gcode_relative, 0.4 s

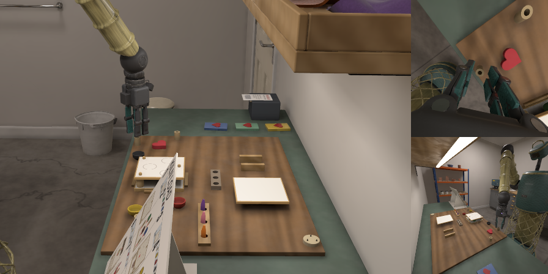R 707 99 70, 1 1 -100, 64 -77 0, 32. Base. Camera 867 -1416 660, 4 92 -38, 100 -4 2

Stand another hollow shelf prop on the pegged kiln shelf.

G91 G1 X0.9 Y-0.9 Z-1.4 A-0.1 B0.1 C-0.2 S31.9
